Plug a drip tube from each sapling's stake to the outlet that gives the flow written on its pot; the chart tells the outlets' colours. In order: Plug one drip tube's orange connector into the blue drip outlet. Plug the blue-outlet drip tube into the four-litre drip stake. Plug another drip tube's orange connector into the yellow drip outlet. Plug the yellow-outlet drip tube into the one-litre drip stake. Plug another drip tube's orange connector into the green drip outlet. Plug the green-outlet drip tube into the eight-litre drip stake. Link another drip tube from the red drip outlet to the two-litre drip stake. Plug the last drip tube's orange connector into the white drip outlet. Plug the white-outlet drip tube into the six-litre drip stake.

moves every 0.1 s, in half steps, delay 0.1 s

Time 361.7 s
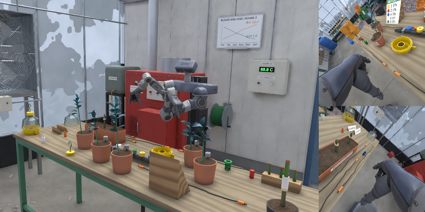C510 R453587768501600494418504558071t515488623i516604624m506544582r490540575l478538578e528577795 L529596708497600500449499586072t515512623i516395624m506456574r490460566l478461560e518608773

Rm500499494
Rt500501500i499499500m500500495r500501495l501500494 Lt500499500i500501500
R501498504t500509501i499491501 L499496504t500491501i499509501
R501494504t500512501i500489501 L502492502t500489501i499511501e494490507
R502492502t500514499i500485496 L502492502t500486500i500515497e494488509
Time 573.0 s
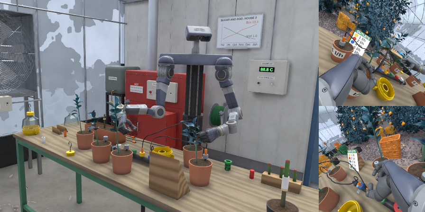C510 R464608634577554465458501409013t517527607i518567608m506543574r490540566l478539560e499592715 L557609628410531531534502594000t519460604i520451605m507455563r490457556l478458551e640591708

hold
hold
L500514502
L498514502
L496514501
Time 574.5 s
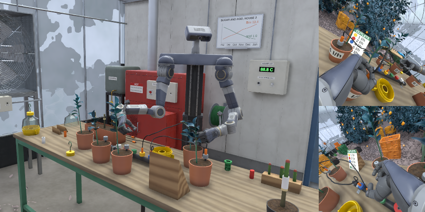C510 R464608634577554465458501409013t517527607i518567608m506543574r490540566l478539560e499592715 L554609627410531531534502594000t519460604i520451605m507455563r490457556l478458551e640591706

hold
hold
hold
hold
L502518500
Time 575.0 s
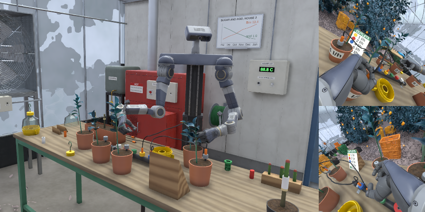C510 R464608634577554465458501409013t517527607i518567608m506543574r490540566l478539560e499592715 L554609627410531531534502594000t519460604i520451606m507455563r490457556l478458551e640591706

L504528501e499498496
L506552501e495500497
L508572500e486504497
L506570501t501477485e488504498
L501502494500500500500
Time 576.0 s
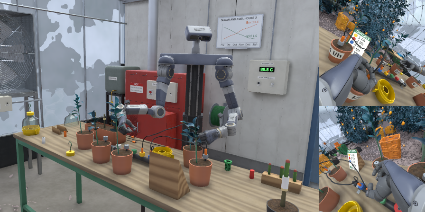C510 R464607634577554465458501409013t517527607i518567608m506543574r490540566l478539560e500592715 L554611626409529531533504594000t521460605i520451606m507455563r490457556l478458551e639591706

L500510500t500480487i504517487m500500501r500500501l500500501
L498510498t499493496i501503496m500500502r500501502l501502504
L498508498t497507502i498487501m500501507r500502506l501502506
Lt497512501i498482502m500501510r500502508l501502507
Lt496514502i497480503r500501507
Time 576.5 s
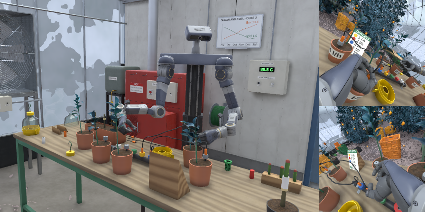C510 R464607634577554465458501409013t517527607i518567608m506543574r490540566l478539560e499592715 L554611625409529531533504594000t521464605i519441606m507456569r490459562l479460557e639591705

Lt494513502i498491501m499500505l500501503
L506500501i499498500r500500502
L514496501t497504500
L523490497t500499499
L530486492t501496499
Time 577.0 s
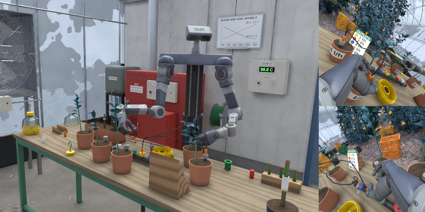C510 R464608634577554465458501409013t517527607i518567608m506543574r490540566l478539560e500592715 L556611624409529531533504594018t515477607i517432607m506457574r490460566l478461560e640591705

L526488493t502496500e516490493
hold
hold
hold
hold
hold
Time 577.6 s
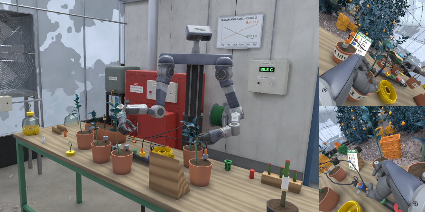C510 R464608634577554465458501409013t517527607i518567608m506543574r490540566l478539560e500591715 L559610623409529531533504594014t517473607i517432607m506457574r490460566l478461560e642590704

hold
L500500502
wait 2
L502498502
R500496502501500504500 L506494501499500494500
R500492502502498509500 L512492500498498487500
R500490500502498511500 L520490504496496481500
R500488500504498513500 L523490507495498474500
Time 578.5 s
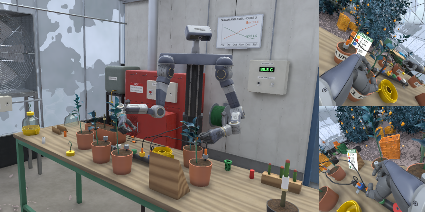C510 R463607634575558467459500409013t517527607i518567608m506543574r490540566l478539560e499591715 L561609623411535530533502595014t517473607i517432607m506457574r490460566l478461560e644589705

R500488500505496517500 L527492508494498470500
R500486500504496519500 L528496512494496468500e540482502
R500486500504498519500 L530498514495496466500
R500488500504498519500 L529500516493498466500
R500488502505496517500 L527500518493498466500
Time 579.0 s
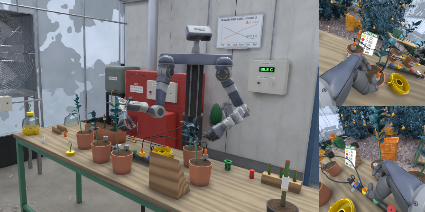C510 R463604633565571471461498408013t517527607i518567608m506543574r490540566l478539560e499591714 L569609625425561524530499596014t517473607i517432607m506457574r490460566l478461560e654584706

R500488500505496517500 L527502518495496466500
R500488500504496519500 L529504518495496466500
R500488500504496519500 L529504518493496466500
R500490502504496519500 L527504518493496466500
R500490502504496519500 L527504518493498464500e514488493
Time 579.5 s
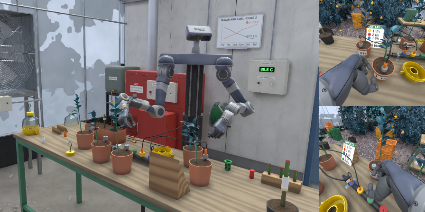C510 R462602633552582477466495406013t517527607i518567608m506543574r490540566l478539560e499591714 L577610629447583517525496597014t517473607i517432607m506457574r490460566l478461560e659581707

R500488500504498519500 L529506520493498464500e514488491
R500488500504498519500 L529506520495496466500
R500490500504496519500 L529506518495496466500
R500488500506496520500 L529506518493498466500
R500488500506496520500 L531508520493496466500
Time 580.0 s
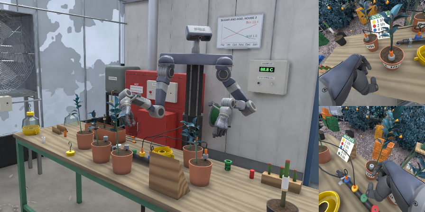C510 R461599633537591483470494405013t517527607i518567608m506543574r490540566l478539560e498591713 L587613633477597510520495598014t517473607i517432607m506457574r490460566l478461560e661579706

R500488500505496517500 L533508521495496466500
R500488500503498517500 L531506519494496468500
R500490502503498515500 L529506518495498473500
R500492502504498511500 L525506515496498479500
R500492502502498509500 L520506512497498483500
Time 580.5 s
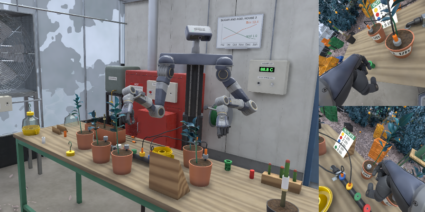C510 R460597633522597487473494404013t517527607i518567608m506543574r490540566l478539560e498590712 L596615638505600503516496599014t517473607i517432607m506457574r490460566l478461560e663578705

L513504509
L503500505
hold
hold
B500500499
B496496495
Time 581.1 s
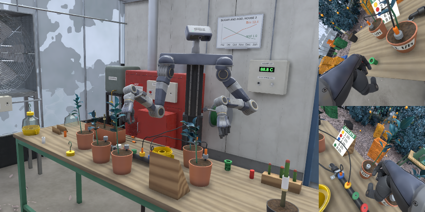C510 R460596633519597488474494404013t517527607i518567608m506543574r490540566l478539560e498590712 L598615639511599503515496599014t517473607i517432607m506457574r490460566l478461560e663578705

B487490486
L497498505498500498500 B478484476
B470478466
L493494513 B462472458
B456468452
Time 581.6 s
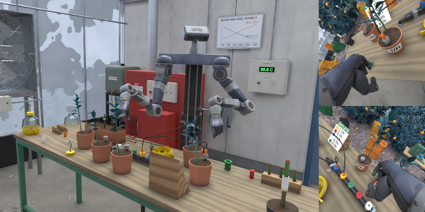C510 R445596654518597487466494406013t517527607i518567608m506543574r490540566l478539560e488590734 L583616648511599502523496597014t517473607i517432607m506457574r490460566l478461560e651578710

B452465447
B449464443
B447463441
B447463441
B449464444
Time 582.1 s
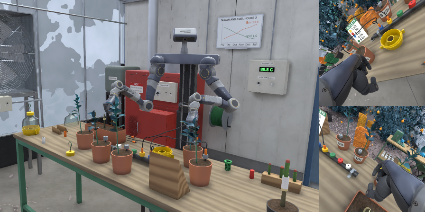C510 R415596715515597483447494416013t517527607i518567608m506543574r490540566l478539560e474590784 L549616679512599499543496590014t517473607i517432607m506457574r490460566l478461560e628578725

B452466448
B457469453
B464474459
B472479467
B480485477
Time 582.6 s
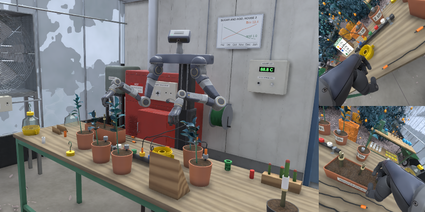C510 R401596771512597480432493427013t517527607i518567608m506543574r490540566l478539560e471590824 L526615712511599496559496581014t517473607i517432607m506457574r490460566l478461560e613578740

B489491487
hold
R501500494
hold
hold
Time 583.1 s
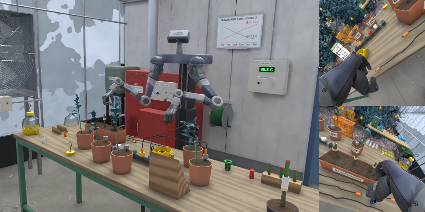C510 R399596780511597480430494429013t517527607i518567608m506543574r490540566l478539560e471590830 L522616716511599496562496579014t517473607i517432607m506457574r490460566l478461560e611578742

hold
hold
hold
hold
hold
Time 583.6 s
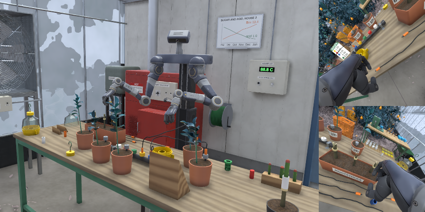C510 R399596780511597480430494429013t517527607i518567608m506543574r490540566l478539560e471590830 L522615717511599496562496579014t517473607i517432607m506457574r490460566l478461560e611578742

hold
R499514504505498505500 L501508494496500497500
R499530506510498510500 L498516487495500495500
R499542506513498515500 L496522481491498492500
R499548504517496518500 L495528474490498488500
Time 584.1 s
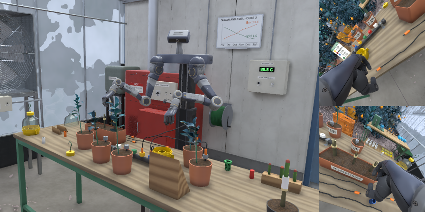C510 R399601781506599486431494428013t517527607i518567608m506543574r490540566l478539560e475591831 L522618714514599494561496579014t517473607i517432607m506457574r490460566l478461560e609579741

R503554505520494522500 L496534471489498485500
R505558505522494525500 L495536466487498485500
R503560505523494525500 L495536466486498487500
R504562503523494525500 L497536467486498487500
R504564501523496525500 L496538469487498485500
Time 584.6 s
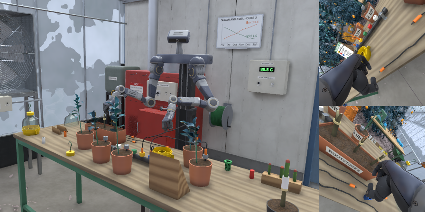C510 R398617782485599506436495423013t517527607i518567608m506543574r490540566l478539560e485594836 L521628705527595483559497581014t517473607i517432607m506457574r490460566l478461560e601581738

R502568498523496525500 L496538469487498485500
R501568496522494525500 L498538471486498487500
R501566496522494523500 L499538475486498487500
R501560496518496520500 L500534482488498487500
R500552498515498517500 L498528487492500490500
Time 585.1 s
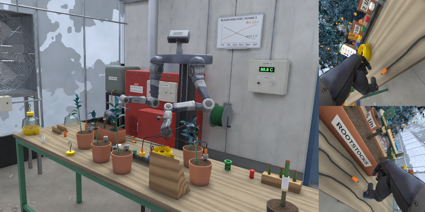C510 R397635782464590526441499419013t517527607i518567608m506543574r490540566l478539560e491595839 L520638696541587473557499582014t517473607i517432607m506457574r490460566l478461560e592582736

R500540498510498512500 L499522496493500494500
R502528498507498507500 L500516500495500497500
R502514502503498505500 L502508502
L502502500
hold
